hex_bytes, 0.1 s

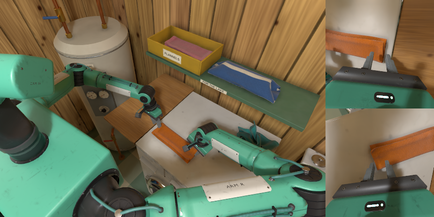R 130 840 459, -16 97 16, -64 -22 73, 32. L -58 838 627, 19 97 -13, -64 22 73, 36. Base. Camera 899, -2 75 66, 100 3 0

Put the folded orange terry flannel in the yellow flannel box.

8077F88337D680578FABB80080A82280B818785AC6800800800
